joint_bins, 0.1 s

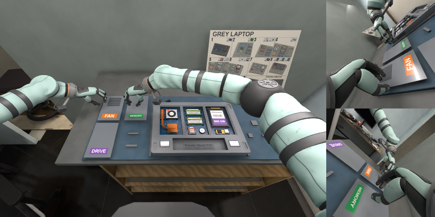R joints 87 22 -80 66 122 -40 -24, 541 129 75, 2 22 -98, 18 96 22, 20, tips 13 23 104, 20 56 105, 5 56 105. L joints 55 67 -57 75 146 -51 -56, 578 291 45, 14 -24 -96, -48 83 -28, 20, tips 13 -23 105, 20 -56 105, 5 -55 105. Torso joints 243. Base. Head 0 43. Camera 142 2 524, 64 0 -77, 0 -100 0

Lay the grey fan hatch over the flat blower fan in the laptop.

133 113 118 110 116 142 149 64 128 128 128 128 128 128 128 128 128 128 128 128 128 128 128 128 62 128 128 128 128 128 128 128 128 128 128 128 128 128 128 128
